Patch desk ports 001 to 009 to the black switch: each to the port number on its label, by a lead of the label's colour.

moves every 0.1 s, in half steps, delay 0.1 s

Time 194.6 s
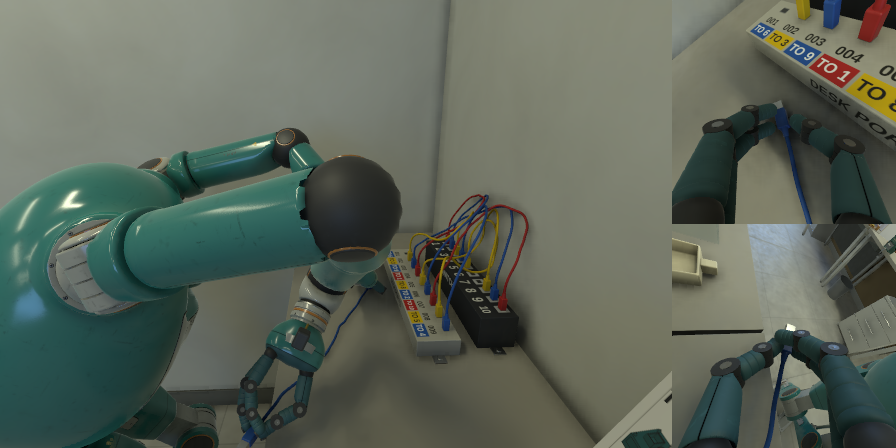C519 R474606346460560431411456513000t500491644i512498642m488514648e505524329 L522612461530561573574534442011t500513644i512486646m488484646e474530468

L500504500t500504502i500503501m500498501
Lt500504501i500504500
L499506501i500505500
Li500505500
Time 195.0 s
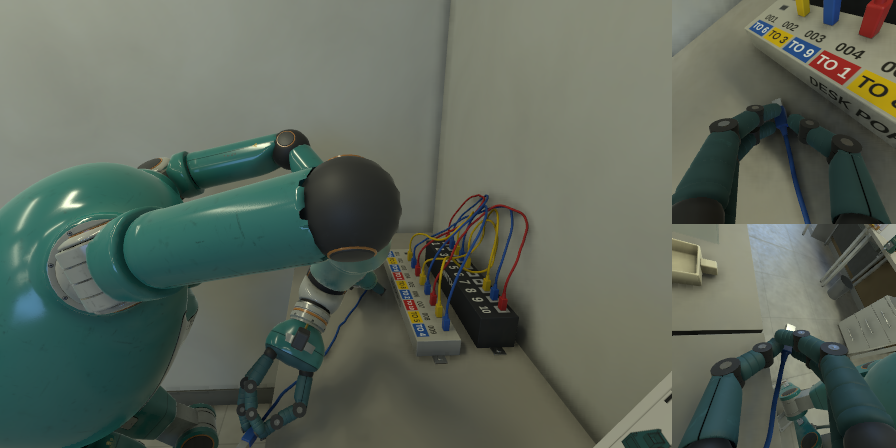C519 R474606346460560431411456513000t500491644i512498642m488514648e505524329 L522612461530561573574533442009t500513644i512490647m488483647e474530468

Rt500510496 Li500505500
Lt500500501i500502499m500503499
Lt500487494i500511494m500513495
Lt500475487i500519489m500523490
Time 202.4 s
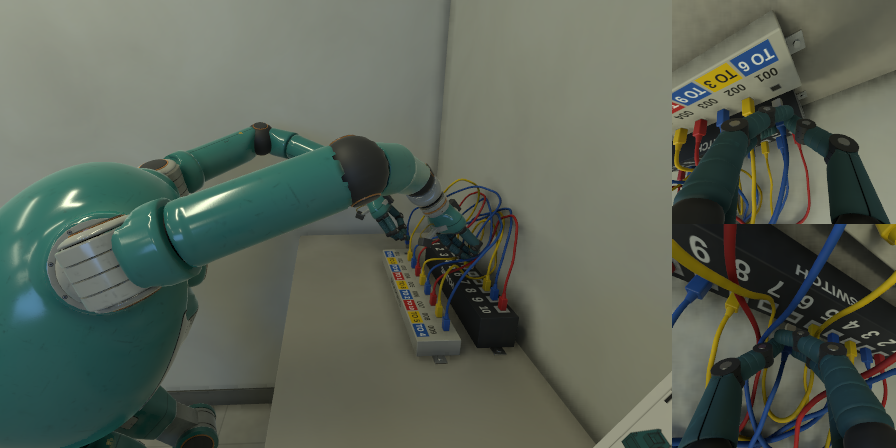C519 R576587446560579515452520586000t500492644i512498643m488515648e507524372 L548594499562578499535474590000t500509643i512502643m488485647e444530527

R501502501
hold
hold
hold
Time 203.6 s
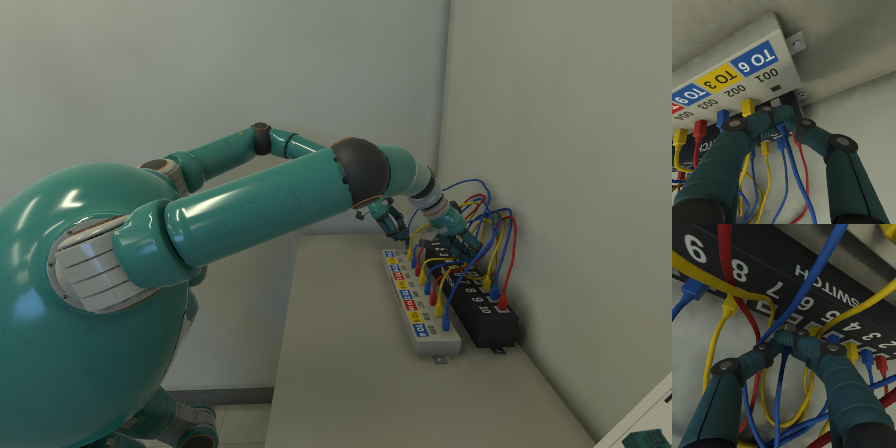C519 R577588446560579515452520586000t500492644i512498643m488515648e508525373 L548595499562578499535474590000t500509644i512502643m488485646e445530527

R506518503 L501518507497506500500
R503518503500502500500 L500520506499506499500
R501516501 L500516503
R501514501 L500512500
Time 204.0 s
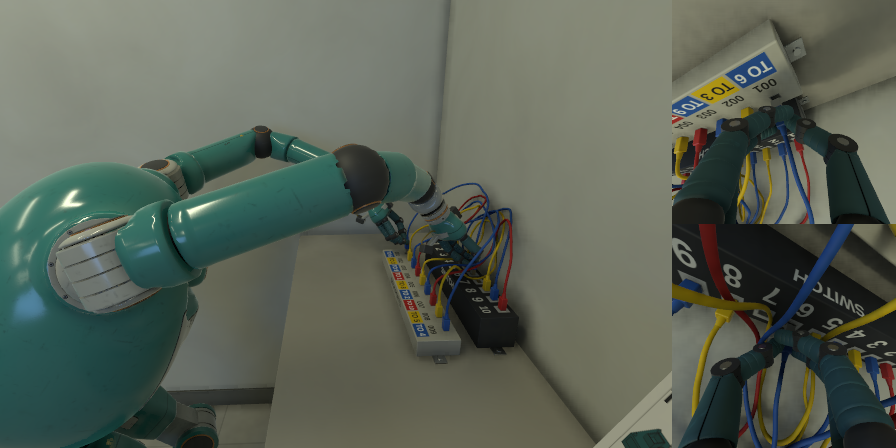C519 R577592446560579513454521586000t500492644i512498643m488515648e508527374 L548598500562578496538475589000t500509644i512502643m488485646e444532527

R500512500 L500512500
R500512500t500515492i500496498m500481492 L500512500
R501510499t500519490i500494496m500479490 L500512500
Rt500522488i500491495m500476489 L500512500t500486494i500507497m500520491
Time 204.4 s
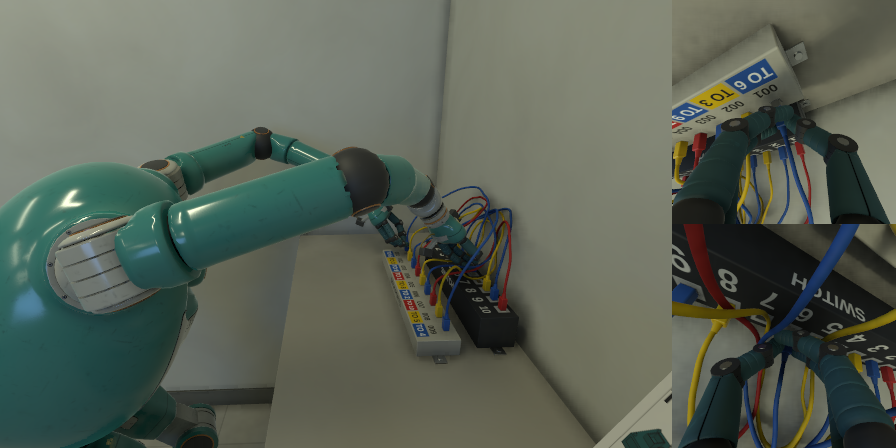C519 R577593446560579514454521586000t500492644i512498643m488515648e508528375 L548600500562578496538474589000t500509644i512502643m488486646e444533528

Rt500524486i500489494m500474488 Lt500483491i500510495m500522489
Rt500527483i500488493m500471486 L500510500t500480489i500512494m500525488
R500506500t500529480i500486491m500468484 Lt500477487i500513492m500527486
Lt500474484i500515490m500529484
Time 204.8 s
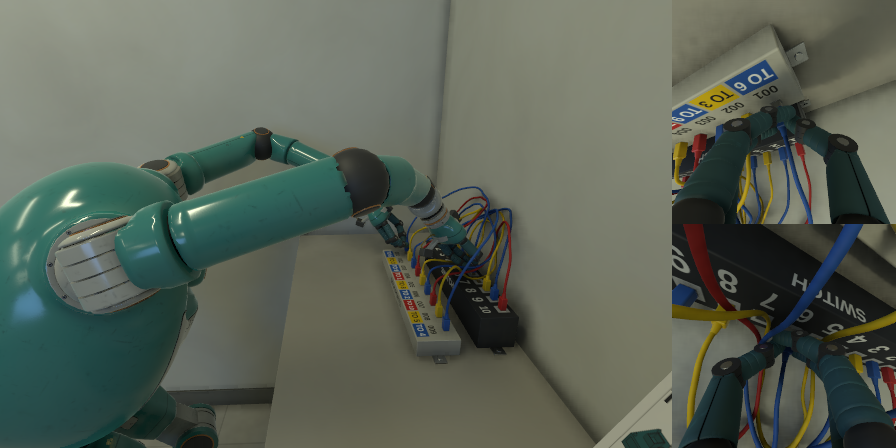C519 R578594446560578514454521586000t500493644i512496642m488515648e508528375 L548600500563578496538474589000t500509644i512504642m488486646e445534528

R500508500 L500510500t500473483i500515490m500530483
R501512499 L500514500
R501518499 L500518500t500474484
R501524499 L501522501
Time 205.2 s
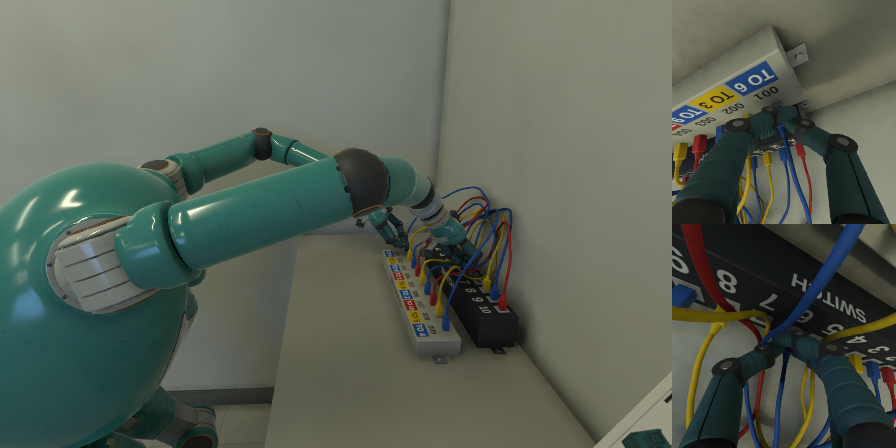C519 R578594446561578514454521586000t500494643i512496641m488515648e508528375 L548601500563578496538474589000t500508643i512505642m488486646e445534528

R501530499 L501524501e507506496
R503534497 L501530501500500503500e509506495
R503536497 L501534501
R503536497 L503536503
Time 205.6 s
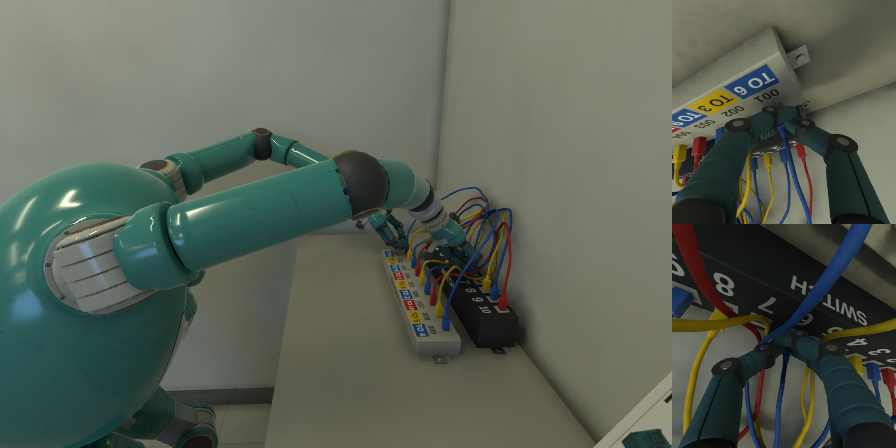C519 R578595446561578515454520586000t500494643i512496641m488515648e509529375 L548603500563577495538474589000t500508643i512505642m488486646e445534527

L503530503
R501524499
R501520499e500502508 L503530503t500472482m500527488
R500514500e497496508 L503526503
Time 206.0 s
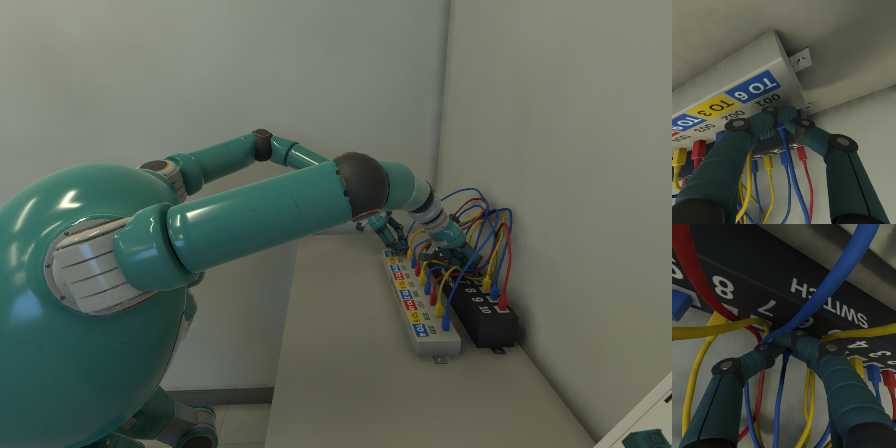C519 R578595446561578515454520586000t500494643i512496641m488515648e509530374 L548603500564577495538474589000t500508643i512506642m488486645e445535527

R500508500 L501520501
R500502500 L501512501
R500498500 L500506500
L500502500
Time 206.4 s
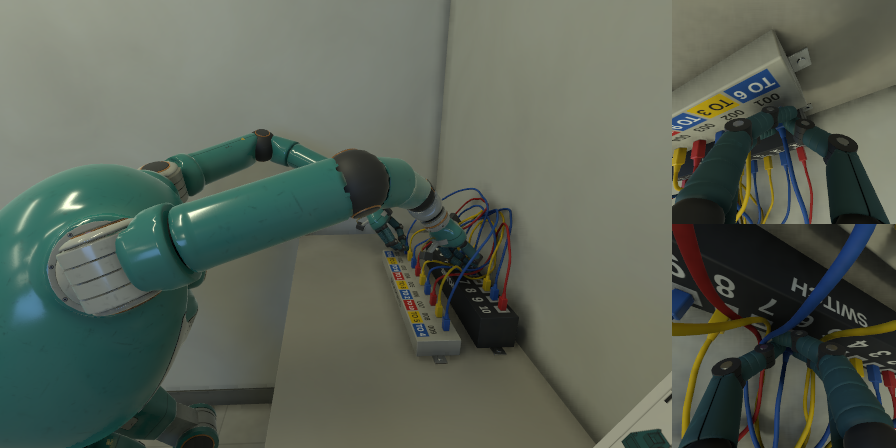C519 R578595446560579514454520586000t500494643i512496641m488515648e508529375 L548603500563578495538475589000t500507643i512505642m488485646e445535527

L500498500m500529486
Rt500526483i500488493m500469484
Rt500521488i500493496m500474488 L500498500t500475484i500512492m500527487
Rt500516492i500497499m500478491 Lt500480488i500508495m500523490
Rt500512495i500499500m500482493 Lt500485493i500504498m500519493
R500500500t500512494i500499500 Lt500491496i500502499m500513496
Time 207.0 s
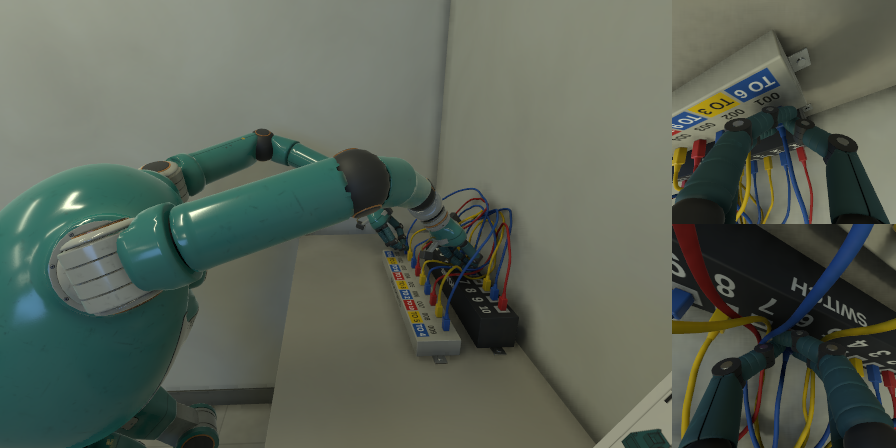C519 R578595446560579514453520586000t500493644i512497642m488515648e508528375 L548603500562578496538475589000t500507643i512505642m488485646e445534527

Rt500507496i500504501m500487494 Lt500496498i500502499m500505498
Rt500497499i500513503m500495497 L500500500t500500499i500501499m500500499
Rt500490501i500518504m500501498 Lt500501499i500499499m500498499
Rt500489502i500517504m500502499 Lt500502499i500498499m500497499
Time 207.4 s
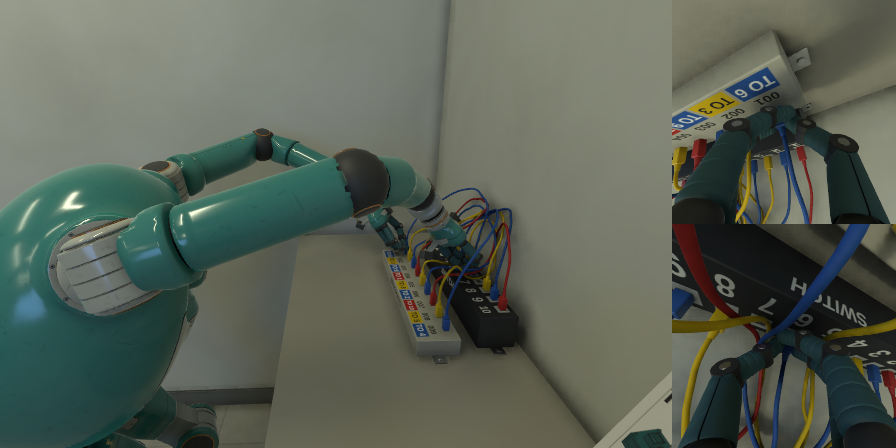C519 R578595446560579513454521586002t500490644i512504644m488515647e508528375 L548602500562578496538475589000t500509644i512504642m488483647e445534527

Rt500490502m500502499 Lt500503500i500496500m500496500
Rt500493501i500506501 Lt500505501i500485503m500496500
Ri500504500 Lt500506502i500483504m500498500
Lt500505502i500485504m500501501
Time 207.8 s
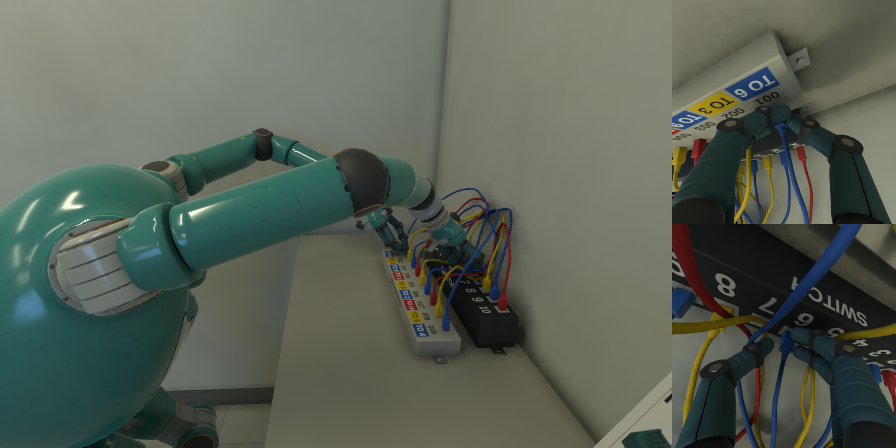C519 R578595446560579513454521586020t500479646i512516646m488517646e508528375 L548602500562578496538475589009t500513644i512496643m488479646e445534527

Lt500504501i500491502m500504500
Rt500501500i500503501
hold
Rt500502500 Lm500501500
hold
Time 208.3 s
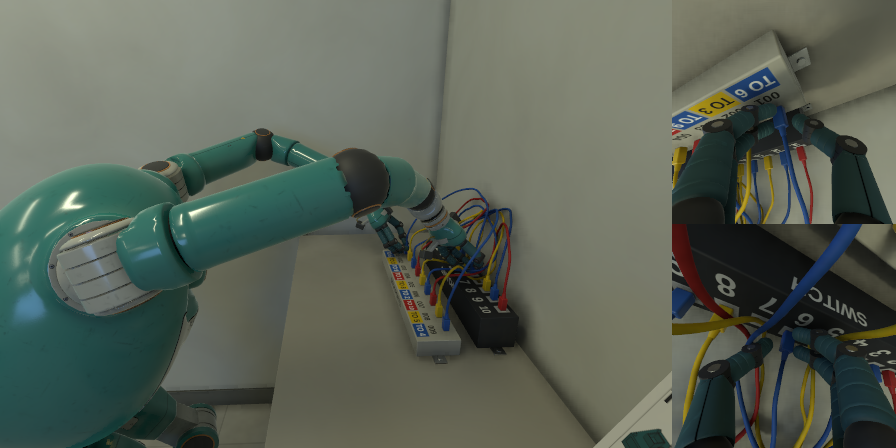C519 R578595446560579513454521586020t500480646i512517646m488518646e508528375 L548602500562578496538475589018t500518645i512484646m488482647e445534527

Rt500501500
R497498500t500501500 L497496500
R493492498 L490490501
R486482497t500501500 L480476502
R479472498 L473464503
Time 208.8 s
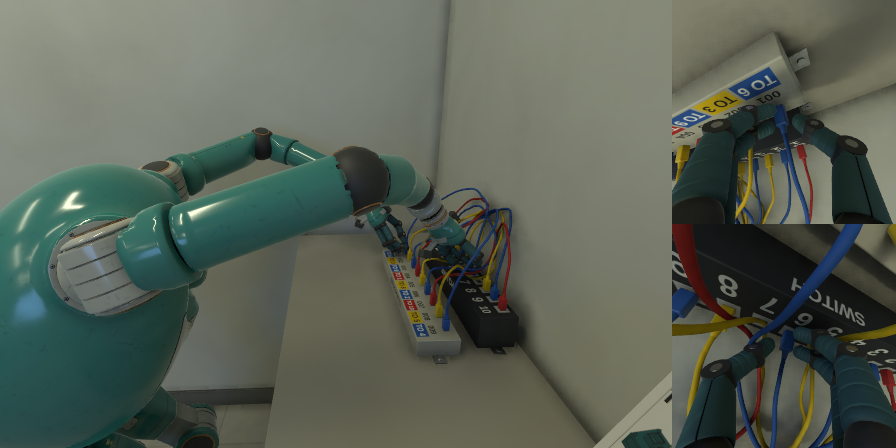C519 R577594446560579513454521586020t500481646i512518647m488518646e508528375 L547601500562578496538475589018t500518645i512484646m488482647e444534528

R473466495 L466456502e467468514
R472462493 L463454502
R470462495i500499500 L469460502
R473468495 L477474502
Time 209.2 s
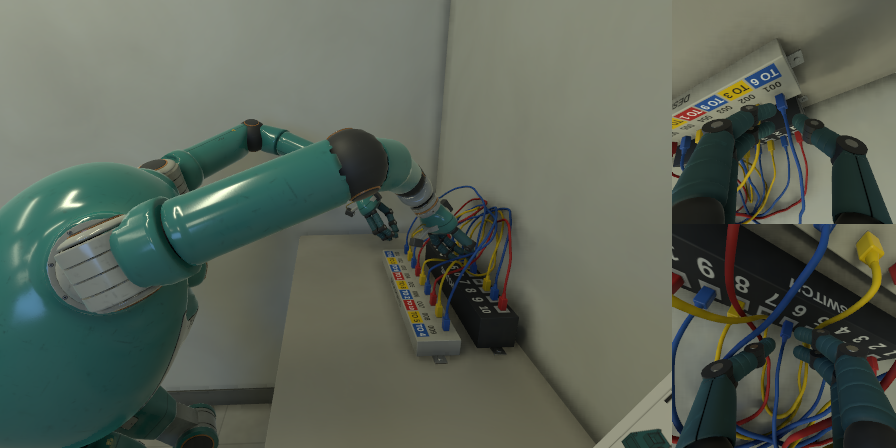C519 R570585445560579513454521586020t500482646i512519647m488518646e507520370 L539591500562578496538475589018t500518645i512483646m488483647e436527532

R482476495i500498500 L490486501
R489484497
R494492500 L500500500
hold
